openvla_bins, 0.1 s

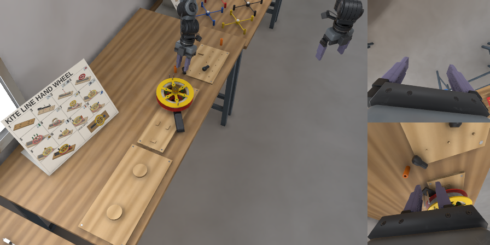R -7 -275 1698, -16 78 61, 85 43 -31, 34. L 600 -285 1414, 0 59 81, 94 -28 20, 94. Base. Camera 2097, 0 -59 -81

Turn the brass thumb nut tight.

129 122 135 125 108 103 93 128 128 128 128 128 128 255 128 128 128
